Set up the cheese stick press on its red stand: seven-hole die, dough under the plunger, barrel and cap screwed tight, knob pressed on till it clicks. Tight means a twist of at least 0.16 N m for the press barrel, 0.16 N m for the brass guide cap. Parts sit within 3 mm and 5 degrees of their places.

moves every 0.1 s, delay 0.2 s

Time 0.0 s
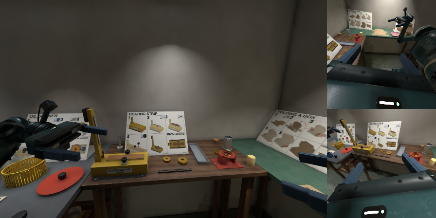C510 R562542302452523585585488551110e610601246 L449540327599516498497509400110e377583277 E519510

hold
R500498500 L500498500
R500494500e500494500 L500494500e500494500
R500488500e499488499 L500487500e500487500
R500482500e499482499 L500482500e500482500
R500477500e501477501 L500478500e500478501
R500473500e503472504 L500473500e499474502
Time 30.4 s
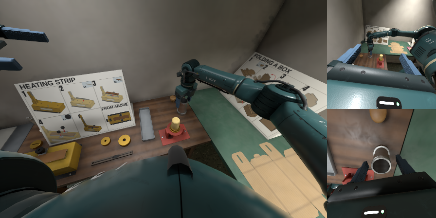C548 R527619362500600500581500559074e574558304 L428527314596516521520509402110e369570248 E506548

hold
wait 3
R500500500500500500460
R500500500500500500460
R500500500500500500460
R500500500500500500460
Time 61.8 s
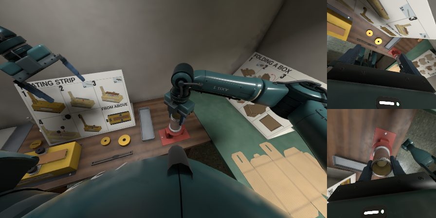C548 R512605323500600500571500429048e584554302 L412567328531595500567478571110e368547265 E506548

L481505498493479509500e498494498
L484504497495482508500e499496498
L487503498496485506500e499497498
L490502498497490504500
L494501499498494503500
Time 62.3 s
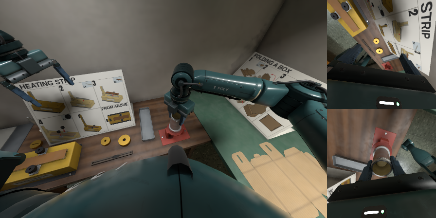C548 R512605323500600500571500429048e584554302 L401570326515599496536498593110e367544264 E506548

L498501500
hold
hold
R499501501501502501520 L489497503500498500460
L476493506500495500460
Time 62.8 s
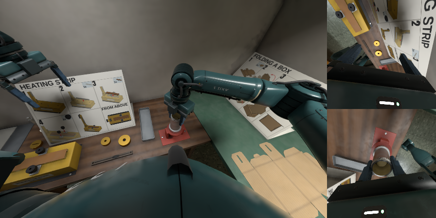C548 R512605323500600500571500429048e584554302 L400570326513599496531500595110e367544264 E506548

L463489508500492500460
L455487508501490501460
R500500500500500500500e501500501 L454489507501489501460e499491497
L458491505500490500466e500488497
R500498500e500498501 L455491504500490500500e500487498
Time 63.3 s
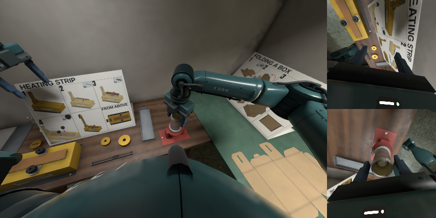C548 R512605324499600500570501428068e584554302 L381565330513599498517500599069e367542263 E506548

R501488500e500495501 L452493501500490501500e501489499
R503476500501499499500e502496501 L450494499500490501500e501490500
R513467500503494499500e510483498 L457497497500492501500e501493502
R526469500506488498500 L469499496501494501500e501496499
R541481501510482496500 L477501495500496501500
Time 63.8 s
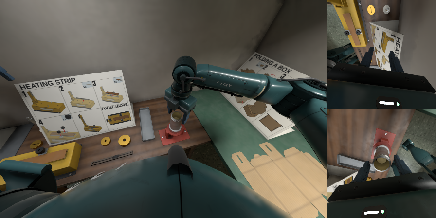C548 R515596324500600502573501431068e586550301 L356561330513599500499500600044e368537263 E506548

R551496502512477495500 L479502495500496501500
R556506503513474495500 L472509495500494501500
R556510502514473495500 L466518493500493500500
R555511502514473495500 L470534494500494500500
R554511502514474495500 L478547497500494500500
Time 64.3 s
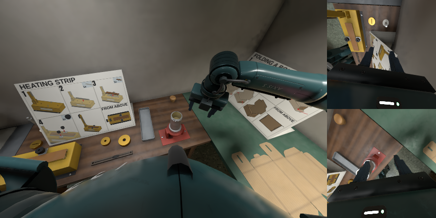C548 R542593325502597526595506469068e611547285 L341565327513599501488500599044e367536264 E506548

R549514501513476495500 L490553501501495500500
R544518501511479495500 L497556503501497499500
R529519501507486497500 L500551503500498499500
R514518501504493498500 L501545503
R505513501 L502533503
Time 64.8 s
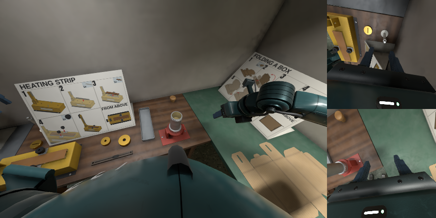C548 R566602325494589545599501511068e629549255 L335593327514599502481500598044e366541262 E506548

R501507500500500500500 L501522502
L501512501
R500501500 L500506501
L500503501
hold
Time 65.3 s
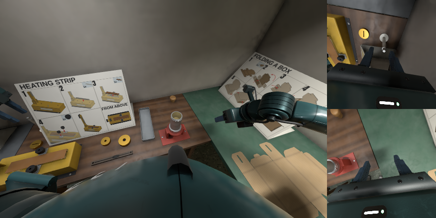C548 R567605325494588546599500513068e629550253 L335605328514599502481500598044e367543263 E506548

hold
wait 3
L501509503500499500489
L503519506
L503524505500499501500
L502522503
